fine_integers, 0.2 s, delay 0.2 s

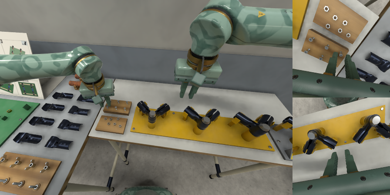R 429 -139 162, 0 -1 -100, 14 99 -1, 20. L 466 181 57, 3 1 -100, -15 99 0, 20. Base. Head 0 50. Camera 172 0 451, 64 0 -77, 0 -100 0
42883,-13930,16238,-2165,-31310,148,1979,46645,18071,5707,-2389,30980,104,1996,0,0,0,12,8716

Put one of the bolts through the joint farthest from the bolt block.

42885,-13926,16241,-2165,-31311,149,1979,46181,17991,4378,-2398,30993,104,1996,0,-6,4,17,8716
